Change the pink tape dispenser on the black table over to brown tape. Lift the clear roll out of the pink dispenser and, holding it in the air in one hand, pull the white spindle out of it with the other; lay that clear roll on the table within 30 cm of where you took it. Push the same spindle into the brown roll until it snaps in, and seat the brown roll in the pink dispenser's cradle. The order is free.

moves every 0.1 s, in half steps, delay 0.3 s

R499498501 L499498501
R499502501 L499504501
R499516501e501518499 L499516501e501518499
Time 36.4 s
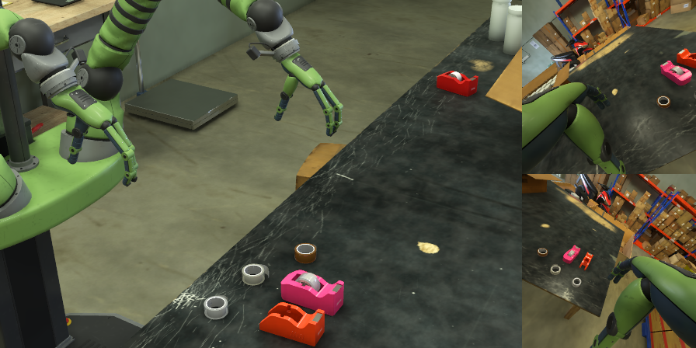C529 R419667564500600500584500446118t515472641i523610644m506610644e310605616 L515689654500600500416500554118t515527641i523390644m506390644e433613740

R497534503e501536499 L497534503e501536499
R497552503e501550499 L497552503e501552499
R499562501e501556499 L499562501e501556499
R499560501e503556500 L499562501e503558497
R499560501e503556500 L499560501e503558497
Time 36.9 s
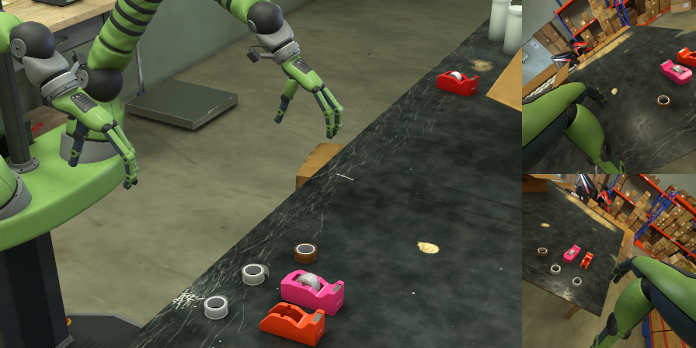C529 R419670564500600500584500446118t515472641i523610644m506610644e310607616 L515692654500600500416500554118t515527641i523390644m506390644e433615740

R497556503e501556499 L499556501e501556499
R497552503e501554499 L499552501e501556499
R497546500e501554499 L499544501e500554500
R499530501e501548501 L499530501e499546501
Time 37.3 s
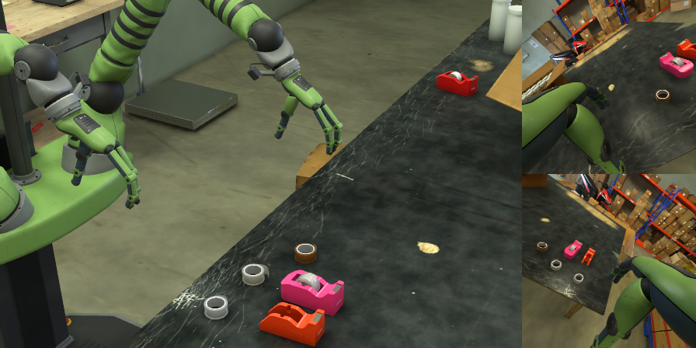C529 R419680564500600500584500446118t515472641i523610644m506610644e311616616 L515702654500600500416500554118t515527641i523390644m506390644e433625740

hold
hold
hold
hold
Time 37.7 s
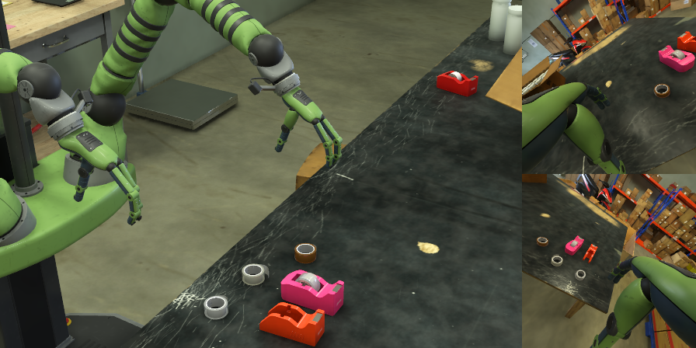C529 R419688564500600500584500446118t515472641i523610644m506610644e310624616 L515710654500600500416500554118t515527641i523390644m506390644e433633740

hold
R509506505501506496500t500505502i500495500m500494500 L500500503494502503500t500495502i500505500m500506500
R520512511503512489500t500511502i500489500m500489500 L503500503487502505500t500490502i500511500m500511500
R537520516504522482500t500511502i500488500m500488500 L509498503478504509500t500489502i500512500m500512500
R550528520506530476500t500509503i500488500m500488500 L511496503468506514500t500491503i500512500m500512500
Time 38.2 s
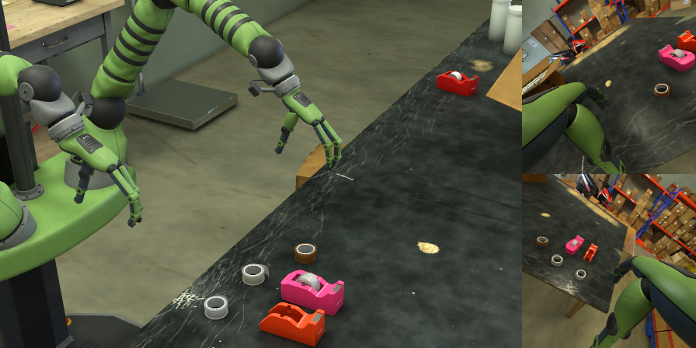C529 R419688564500600500584500446118t515472641i523610644m506610644e311626616 L515711654500600500416500554118t515527641i523390644m506390644e433635740

R559532523508536472500t500509501i500488500m500488500 L514496502462506517500t500490500i500512500m500512500
R563534524508538469500t500509500i500488500m500488500 L517498502458506518500i500512500m500512500
R566534524508538469500t500505498i500488500m500488500 L518498501458506518500t500495498i500512500m500512500
R567534525508538469500t500503499i500488500m500488500 L518498501458508518500t500495500i500512500m500512500
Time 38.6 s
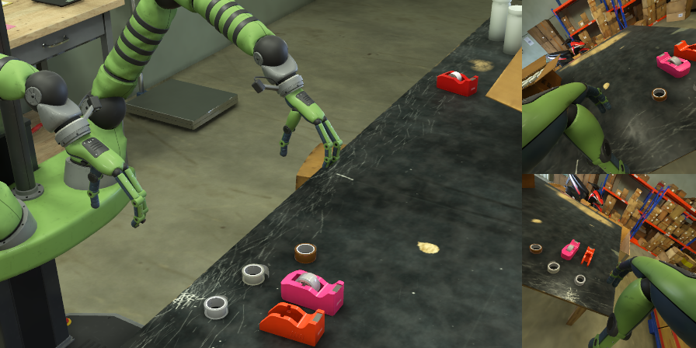C529 R425691565508600502578495438098t515483644i523597644m506597644e312626616 L516711653496599490417502556099t515516644i523403644m506403644e435636744

R567534525509538467500t500501497i500489500m500489500 L518498501458508518500t500492499i500512500m500512500
R569534526509540467500t500507499i500495500m500495500 L517500500458506518500t500490500i500505500m500505500
R570534525509540467500t500509501i500497500m500496500 L517502500457506517500t500493501i500505500m500505500
R570534525509540467500t500511502 L516502498457506517500t500491501i500502500m500502500
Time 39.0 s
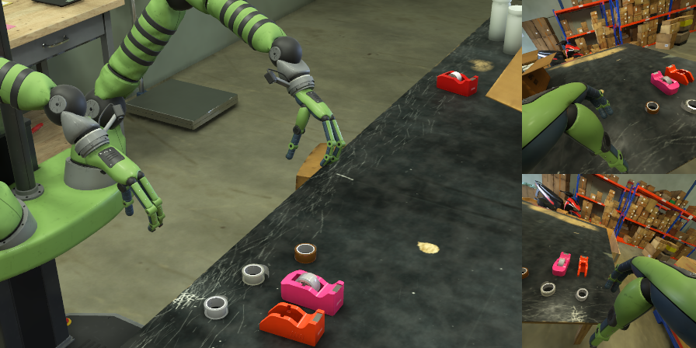C529 R436697569525597503561486422078t515488645i523582644m506582644e316626615 L519710652485594468419507558078t515511645i523418644m506418644e441640752

R570532522509540467500t500512502 L516502498458508518500t500499500m500501500
R570532522509540467500t500503501i500496500m500498500 L517502497458508518500t500490502i499508498m500505499
R571532521508540469500t500511502i499491498m500496499 L515502495458508518500t500497500i500501500m500501500
R573532522506540467500t500503500i500500499m500501500e590518498 L515502495458506518500t500496500i500499500
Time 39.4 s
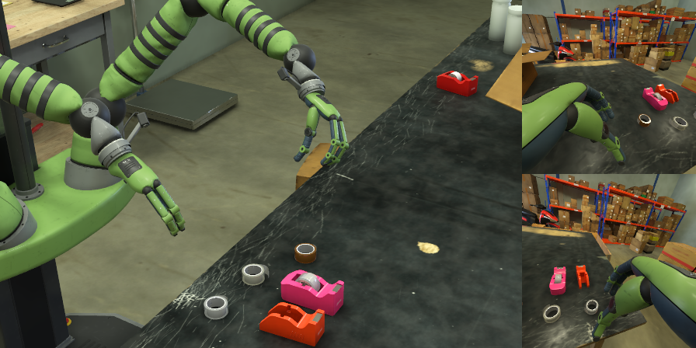C529 R450703573544590500537482409059t515500645i523575644m506575644e328627615 L521710650474580446420513559057t515498645i523426644m506426644e452651764

R574530521506540467500t500509501i500497499m500499499 L514504494458506518500i500497501
R574530521508538466500t500498499i501505501m500502500 L514504494457506517500t500498500i500498500m500499500
R574530521509538467500 L514504491457508517500m500499500
R571530521508538469500i500504501 L514504491459506517500
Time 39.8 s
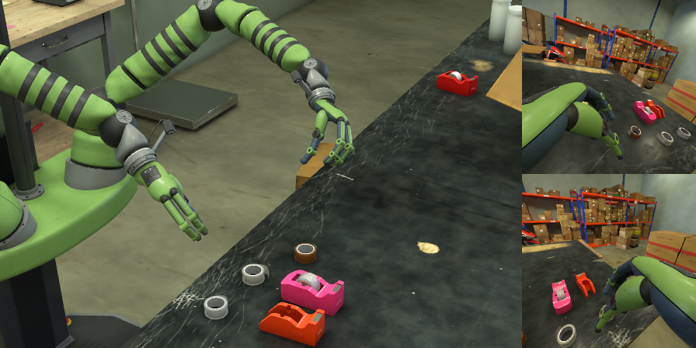C529 R463708576558581492512482403048t515509646i523571643m506573643e342629615 L523710649464563431421519558051t515494646i523428644m506428644e462666773

R557524515506532476500 L510502493466506515500
R540518513504522482500 L506502494476504511500
R527516509504516487500e543532478 L501500496482502508500
R521512507503512489500e529546437 L500500494486502506500
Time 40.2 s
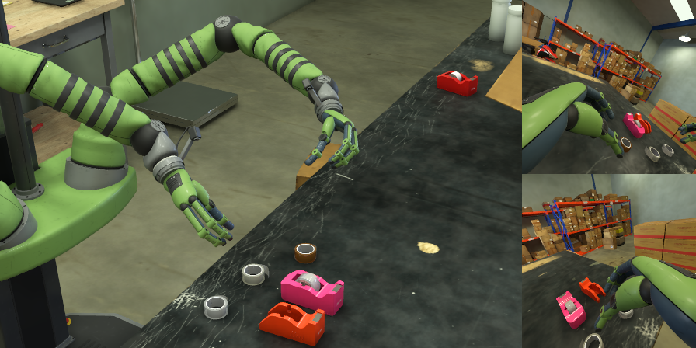C529 R475712579567572483491485401050t515508646i523574644m506574643e354633616 L525710647457544421421525557050t515492646i523427644m506427644e469680777

R521512507503512491500e526564403 L501500496486502506500
R521508504503510491500e525578389 L503500494487502505500
R524506504503512489500e529596382 L501500496486504506500
R528506505504516484500e541622382 L503502494483504506500
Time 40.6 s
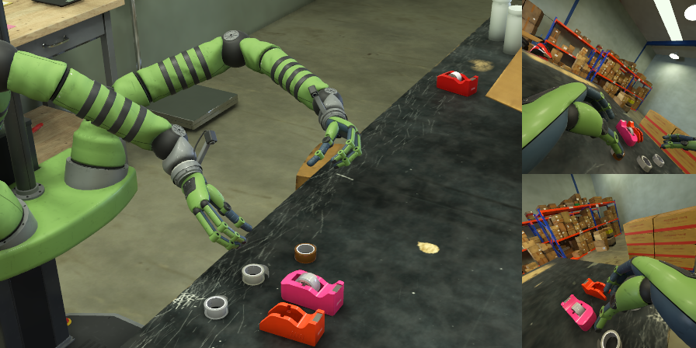C529 R481715581571566477479489403051t515508646i523574644m506574643e362638614 L526710646454532417421527555050t515492646i523427644m506427644e472690779

R536508506505520480500e554642391 L503502491480504509500
R541510506505522480500e566654411 L504504490478504509500
R548512507507526479500e576664434 L505502489473504511500
R554516510506528476500e590676461 L505502489469506512500
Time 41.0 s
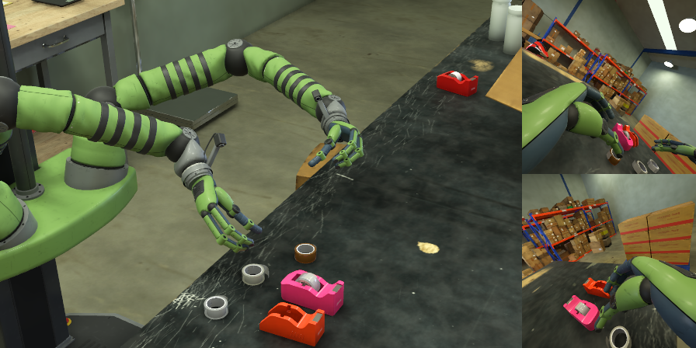C529 R486717582573563473472491405051t515508646i523574644m506574643e367652596 L527710645451524416421529554050t515492646i523427644m506427644e474697778

R553520511506528476500e589662488 L505504489469506512500
R547520509505526477500e579642506 L504504490472504512500
R534516508502520483500e558598517 L503500491480502509500
R520508508e536558515
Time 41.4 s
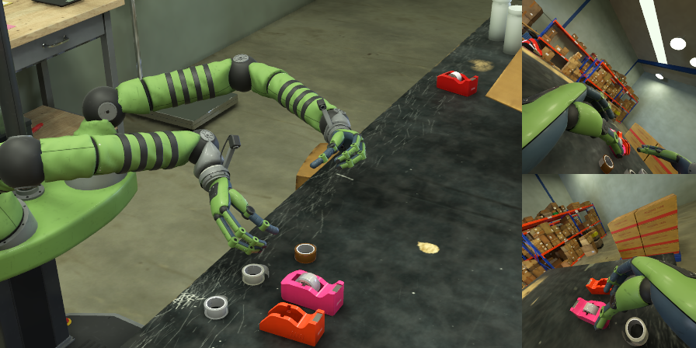C529 R494718583575556465458499409051t515508646i523574644m506574643e379677583 L528710643448509415421532552050t515492646i523427644m506427644e477709777

hold
hold
hold
R497500500
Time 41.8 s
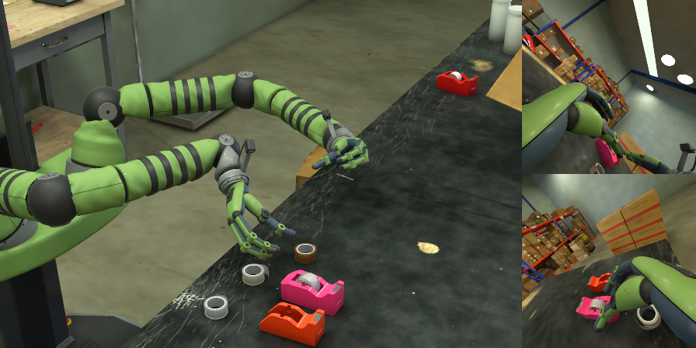C529 R500721583575549457447505415051t515508646i523574644m506574643e389696585 L529710642447495416420534549050t515492646i523427644m506427644e478719774

hold
hold
R494498500 L494498500
L493496499
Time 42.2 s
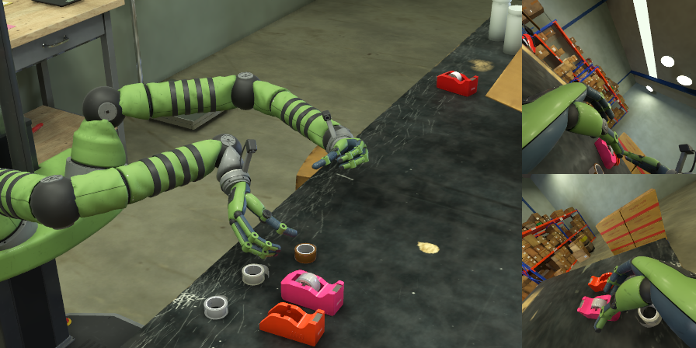C529 R501721583576549456447506415051t515508646i523574644m506574643e390697585 L529709642447495416420534549050t515492646i523427644m506427644e478719774

hold
hold
hold
Rt501510501i500510500m500510501
Rt503521501i500517501m500516503
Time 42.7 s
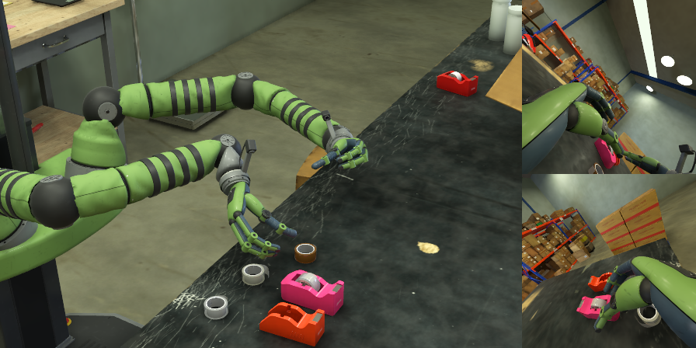C529 R501721584576549456447506415051t515508646i523574644m506574643e390697585 L529709642447495416420534549050t515492646i523427644m506427644e478719774

Rt503526502i500517501m500517503
Rt503525500i500515500m500517502
Rt503522498i500508499m500517500
Rm500518499
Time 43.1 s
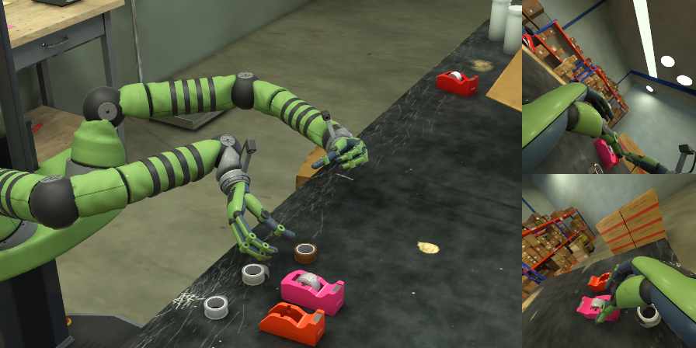C529 R501721584576549456447506415050t517521647i523587645m506586645e390697585 L529709642447495416420534549050t515492646i523427644m506427644e478719774

Rm500516498
Rm500512498
Rt500501500
hold
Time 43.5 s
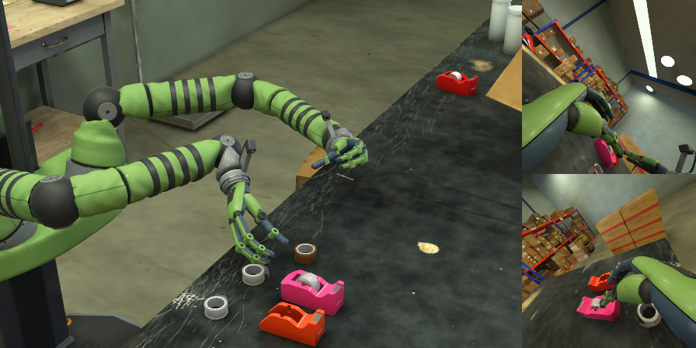C529 R501721584576549456447506415041t520547646i523598644m506610646e390697585 L529709642447495416420534549050t515492646i523427644m506427644e478719774

hold
Lt502482501i500485501m500487501
Lt502478501i499483501m500483503
Lt503478501i499483501m500483503
Lt503481499i500483499m500483501
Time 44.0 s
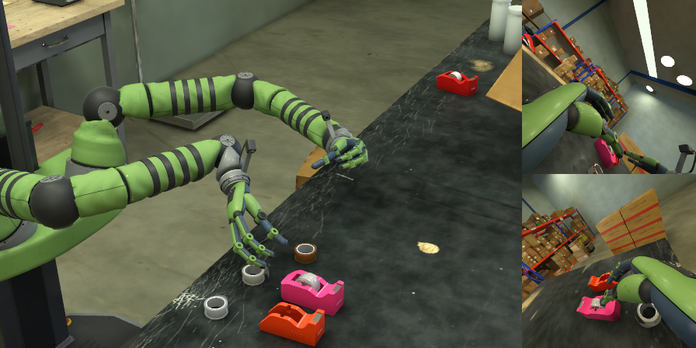C529 R501721584576549456447506415044t521548646i523598644m506617644e390697585 L529709642447495416420534549050t515491646i523426644m506426644e478719774

Li501483498m500483500
Lt501492499i501483498m500482499
Li501486497m500482498
Li501489498m500484497
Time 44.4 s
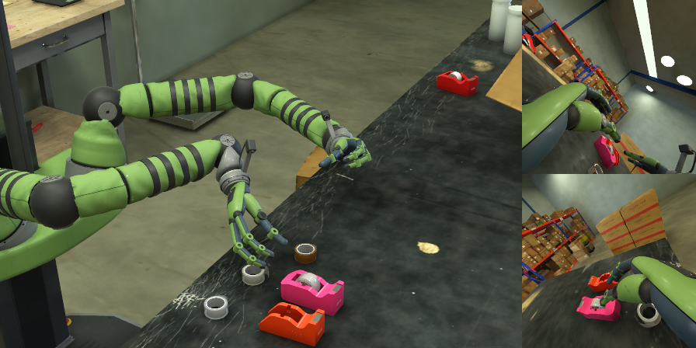C529 R501721584576549456447506415044t521548646i523598644m506617644e390697585 L529709642447495416420534549046t518467647i522406645m506407647e478719774

Li500492499
Li500495500m500495499
Li500497500
hold
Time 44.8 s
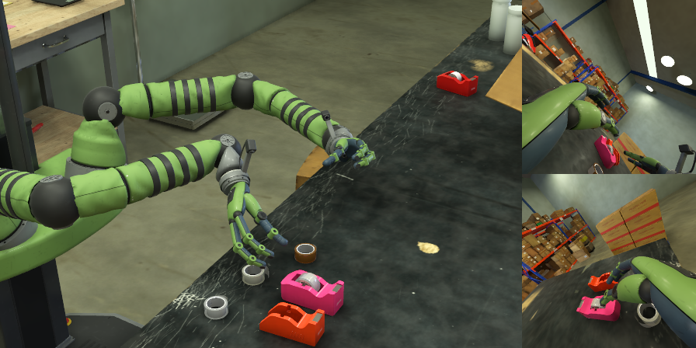C529 R501721584576549456447506415044t521548646i523598644m506617644e390697585 L529709642447495416420534549062t520459646i524385641m506381644e478719774

hold
R507504493
R519514483
R537526472
R550534465
R553536465
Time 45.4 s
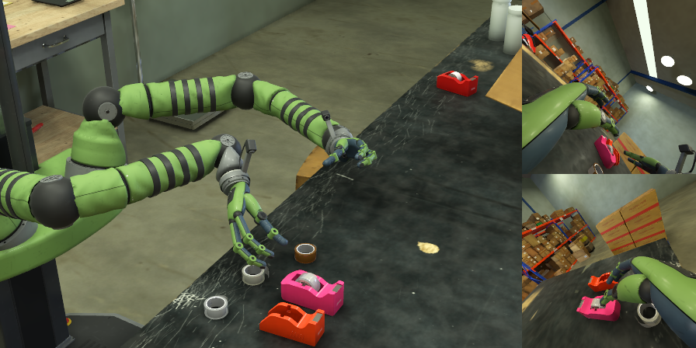C529 R501722583576549456447506415044t521548646i523598644m506617644e390697585 L529709642447495416420534549065t520459646i524380641m506378644e478719774

R546536466
R533530474e520530516
R524526481
R514520488
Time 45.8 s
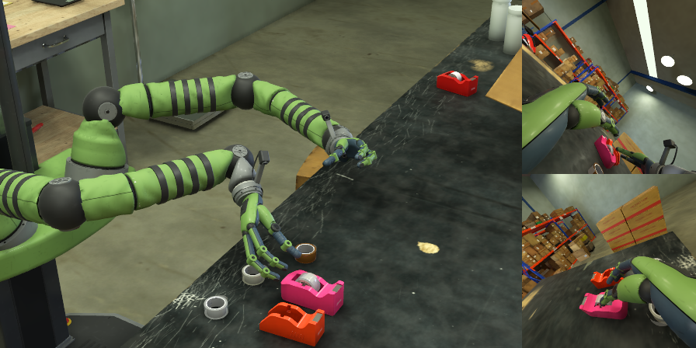C529 R509727578575549456447505415044t521548646i523598644m506617644e394701589 L529709642447495416420534549065t520459646i524380641m506378644e478719774

R510516493
hold
hold
hold
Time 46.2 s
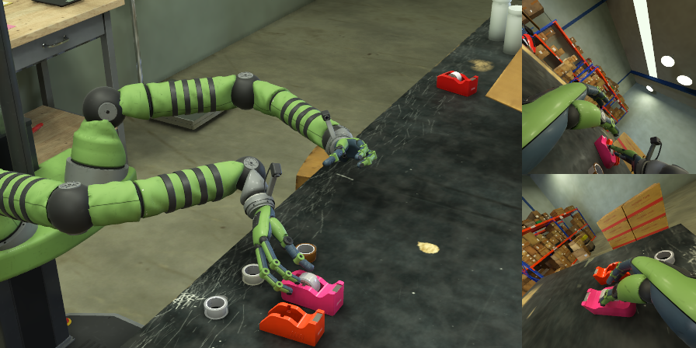C529 R514731575575549456447506415044t521548646i523598644m506617644e396704590 L529709642447495416420534549065t520459646i524380641m506378644e478719774

hold
Rt501507499i501494501
hold
Rt501507499i500494501
Rt500503499i499494500
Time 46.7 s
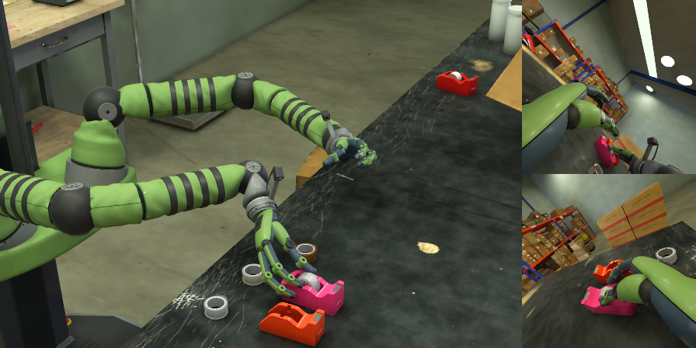C529 R514733574576549456447505415044t521548646i523598644m506617644e397705590 L529709642447495416420534549065t520459646i524380641m506378644e478719774

Rt500503499i499494500
Ri500494500
Rt501503499i500494500
Rt501504499i500494500
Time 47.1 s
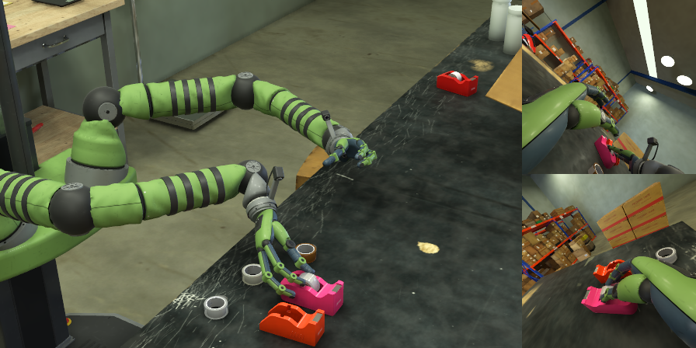C529 R515733575576549456447506415034t521554645i523590645m506617644e397705591 L529709642447495416420534549065t520459646i524380641m506378644e478719774

Ri500494500
hold
hold
Ri499494500
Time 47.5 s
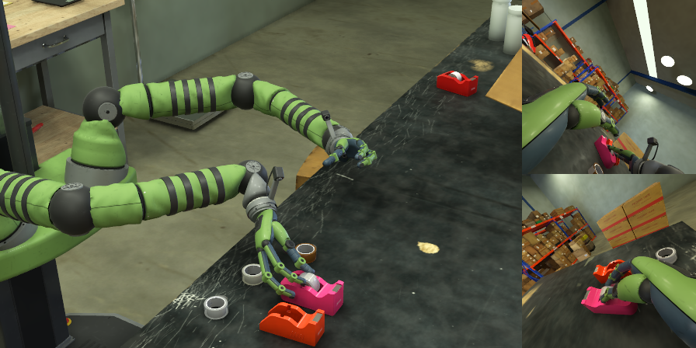C529 R514733574575549456447506415033t521554645i524588645m506617644e397705590 L529709642447495416420534549065t520459646i524380641m506378644e478719774

hold
R499496499i498495500
hold
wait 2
R497492500i500495500 L491496492
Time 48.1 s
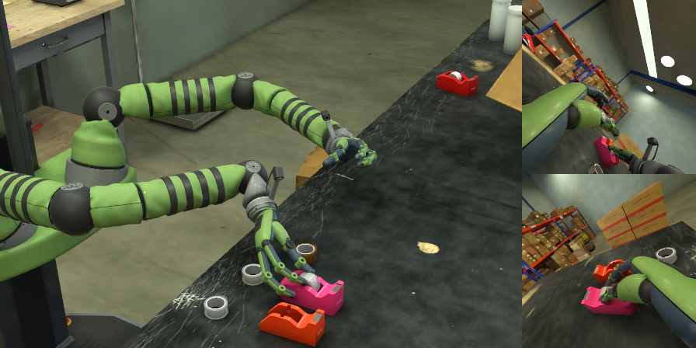C529 R514733574576549456447506415033t521554645i523588645m506617644e397705590 L529709642447495416420534549065t520459646i524380641m506378644e478719774

R497482500i501495500 L485496483
R494466500i502495500 L478494471
R493450504 L474492464
R491432516504502504500 L472492460
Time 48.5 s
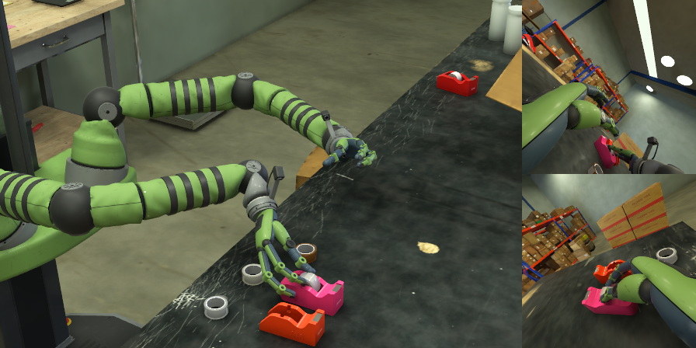C529 R515732574575549456447505415033t521554645i523588645m506617644e397704591 L528709641447495416420534549065t520459646i524380641m506378644e478719774

R490416531507504510500i499495500e511460529 L469492457
R490400554510506518500i498496500e525452555 L468492458
R489390572515506525500i497496500 L468492458
R490384587515508531500 L471492458
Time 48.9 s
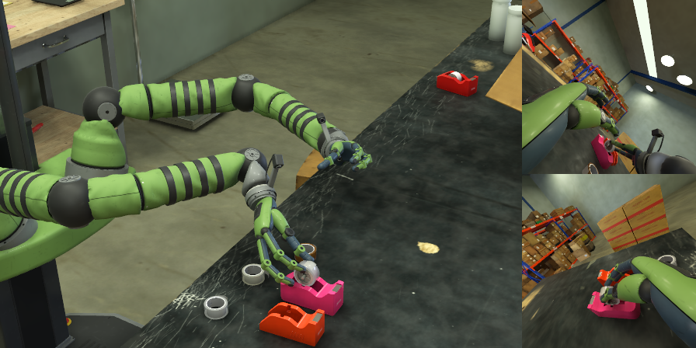C529 R514724576575550456447506416033t521554645i525588645m506617644e396701591 L525709636447495416420534549065t520459646i524380641m506378644e479720772

R490384589516508532500 L468492456
R491398579515508528500 L460492443
R492422561512506522500i501496500 L450490431
R492450537507504513500i502496500 L443492415
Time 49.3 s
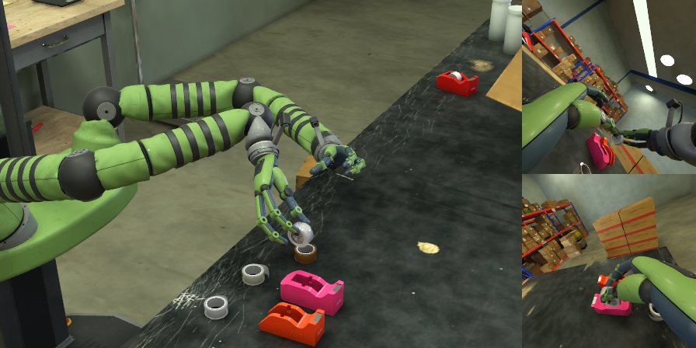C529 R512708587565563458443504418033t522554645i522588645m506617644e401691602 L521708629447495416420534549065t520459646i524380641m506378644e479721768

L434492404
Ri502497500 L431492401
Ri500497500 L435490405
L446492421500500500500
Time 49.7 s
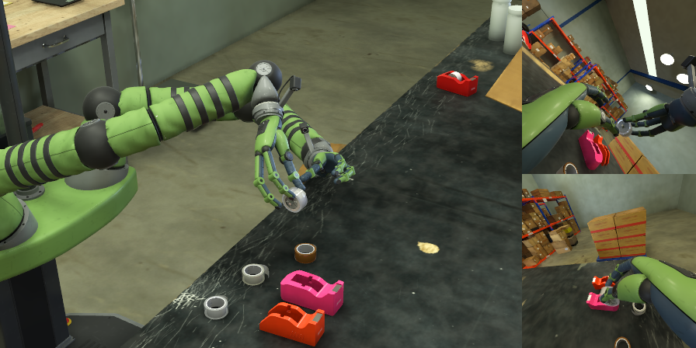C529 R511696597555573460440502420033t522554645i524588645m506617644e406683620 L513707617446495416420534549065t520459646i524380641m506378644e480724762

Ri497497500 L457494440
L469496457
L477496469
L484496482
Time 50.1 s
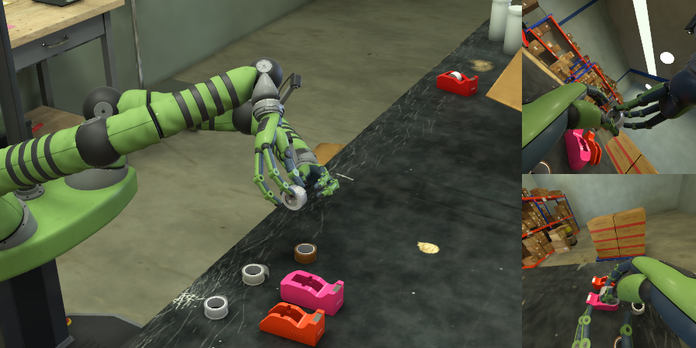C529 R511696597555573460440502420033t522554645i525589645m506617644e406682621 L504706603446495416420534549065t520459646i524380641m506378644e481728751

Ri500497500 L490496490
Ri501497500
Ri502497500
hold
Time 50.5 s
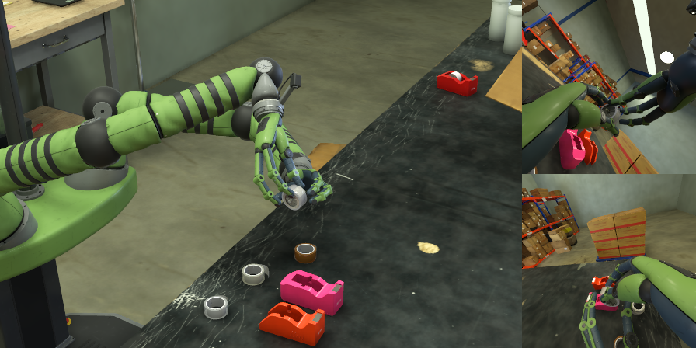C529 R511696597555573460440502420033t522554645i522589645m506617644e406682621 L501705598446495416420534549065t520459646i524380641m506378644e481730746

Ri502497500
Ri500497500 Lt504474495i500512503m500513502
Ri499497500 Lt505468492
Ri497497500 Lt505469491i500510502m500511501
